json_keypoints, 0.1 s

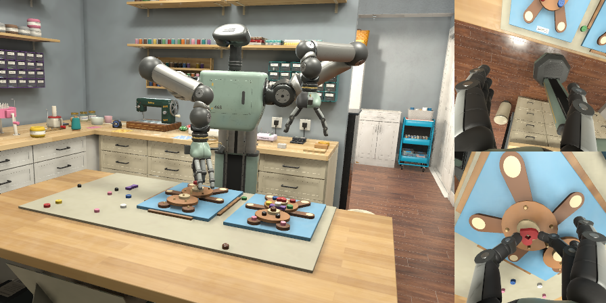R 541 -22 942, 0 1 -100, 81 58 0, 26, tips 0 -23 145, 23 78 145, 0 20 146, -23 79 145. L 373 352 1133, 0 0 -100, 0 -100 0, 126, tips 0 76 145, 23 -74 147, 0 -74 147, -23 -74 147. Base. Camera 1864 349 1324, -96 -20 -19, -21 98 4
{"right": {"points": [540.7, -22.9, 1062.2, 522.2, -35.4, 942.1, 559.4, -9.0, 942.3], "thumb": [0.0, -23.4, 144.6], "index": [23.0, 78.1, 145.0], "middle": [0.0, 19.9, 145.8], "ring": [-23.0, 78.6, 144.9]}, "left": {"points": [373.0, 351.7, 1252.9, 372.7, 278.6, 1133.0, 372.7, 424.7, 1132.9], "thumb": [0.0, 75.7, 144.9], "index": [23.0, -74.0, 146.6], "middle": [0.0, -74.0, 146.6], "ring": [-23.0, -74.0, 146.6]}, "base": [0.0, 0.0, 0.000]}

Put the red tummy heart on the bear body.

{"right": {"points": [540.6, -23.3, 1062.2, 528.1, -31.6, 942.1, 553.4, -13.5, 942.3], "thumb": [0.0, -7.5, 139.4], "index": [23.0, 78.0, 145.1], "middle": [0.0, -2.5, 136.6], "ring": [-23.0, 78.3, 145.1]}, "left": {"points": [372.9, 351.3, 1253.0, 372.7, 278.4, 1132.9, 372.7, 424.5, 1133.1]}}
